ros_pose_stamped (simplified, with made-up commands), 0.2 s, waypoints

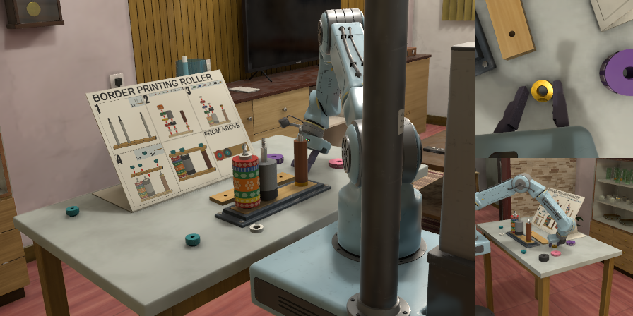R 528 -309 16, 10 56 -82, 99 -16 1, 41. Base. Camera -436 779 489, 71 -64 -30, -68 -73 -5
pose: {position: {x: 0.5278, y: -0.3091, z: 0.0161}, orientation: {x: -0.727, y: -0.618, z: -0.231, w: 0.192}}
gripper: {position: 0.0415}
base: {forward: 0.0000, left: 0.0000, turn_left: 0.000}

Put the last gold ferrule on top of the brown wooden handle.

pose: {position: {x: 0.5272, y: -0.3098, z: 0.0161}, orientation: {x: -0.727, y: -0.618, z: -0.231, w: 0.192}}
gripper: {position: 0.0285}
base: {forward: 0.0000, left: 0.0001, turn_left: 0.000}
